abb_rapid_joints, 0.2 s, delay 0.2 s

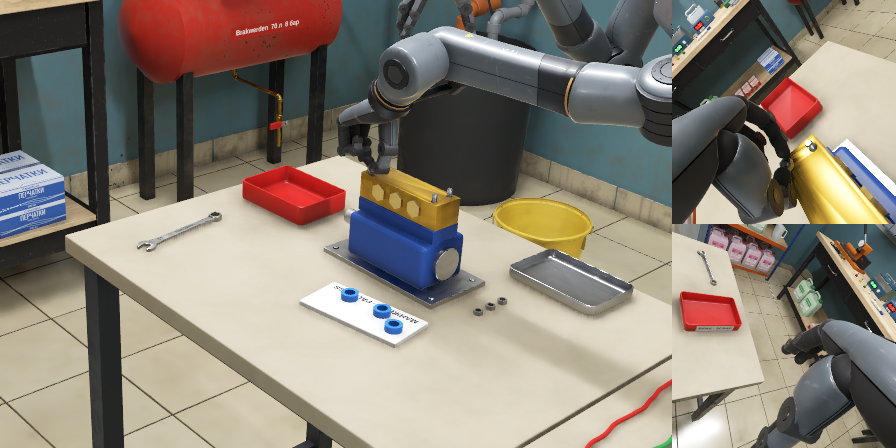R joints 10 10 -17 135 -1 -107 22, 480 -175 263, 0 0 -100, 100 0 0, 96, tips 17 -13 122, 29 106 123, 6 107 125, -18 107 121. L joints 35 58 -43 102 75 -54 -15, 592 187 145, -2 1 -100, -60 80 1, 1, tips 16 -33 107, 25 -58 109, 6 -44 69, -13 -40 61. Torso joints 736. Base. Camera 633 1745 787, 0 -90 -43, -100 -3 5
T_ROB_R: MoveAbsJ [9.8,9.5,-17.4,135.1,-1.4,-106.6,21.8], vmax, fine, tool0;
T_ROB_R: g_MoveTo 96.0;
T_ROB_R: Set_thumb [16.9,-12.7,121.9];
T_ROB_R: Set_index [29.1,106.0,123.5];
T_ROB_R: Set_middle [5.6,107.0,124.6];
T_ROB_R: Set_ring [-18.0,106.8,121.1];
T_ROB_L: MoveAbsJ [35.3,58.0,-42.8,101.8,75.1,-54.3,-14.7], vmax, fine, tool0;
T_ROB_L: g_MoveTo 1.1;
T_ROB_L: Set_thumb [15.8,-33.2,107.5];
T_ROB_L: Set_index [24.9,-57.7,108.7];
T_ROB_L: Set_middle [5.6,-43.8,69.5];
T_ROB_L: Set_ring [-13.2,-40.3,61.5];
Set_torso [736.4];
Set_base [0.0,0.0,0.0];

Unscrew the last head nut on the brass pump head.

T_ROB_R: MoveAbsJ [9.7,9.6,-17.4,135.1,-1.4,-106.4,21.8], vmax, fine, tool0;
T_ROB_L: MoveAbsJ [25.2,50.9,-40.7,110.9,29.8,-65.2,45.9], vmax, fine, tool0;
T_ROB_L: g_MoveTo 0.0;
T_ROB_L: Set_thumb [19.0,-46.3,100.6];
T_ROB_L: Set_index [23.9,-44.4,101.0];
T_ROB_L: Set_middle [5.6,-43.8,65.7];
T_ROB_L: Set_ring [-13.3,-40.3,58.9];
Set_base [0.0,0.1,0.0];
